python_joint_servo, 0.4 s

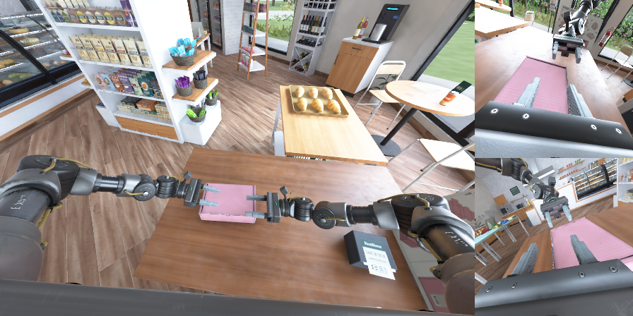R joints 55 37 -113 95 19 27 -120, 428 -23 130, 4 100 -8, 99 -5 -14, 64. L joints 69 44 -123 95 11 32 -123, 458 116 128, -1 -95 -30, -100 0 4, 54. Torso joints 838. Base. Camera 131 8 733, 68 4 -73, 6 -100 0
right.servo_j([0.961, 0.639, -1.972, 1.653, 0.336, 0.478, -2.101])
right.gripper.move(0.064)
left.servo_j([1.203, 0.762, -2.140, 1.650, 0.200, 0.550, -2.146])
left.gripper.move(0.054)
torso.move(0.838)
base.move(0.000, 0.000, 0.000)

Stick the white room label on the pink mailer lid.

right.servo_j([0.745, 0.893, -1.953, 1.870, 0.565, 0.497, -1.947])
right.gripper.move(0.058)
left.servo_j([1.575, 0.600, -2.196, 1.775, -0.292, 0.195, -1.976])
left.gripper.move(0.000)
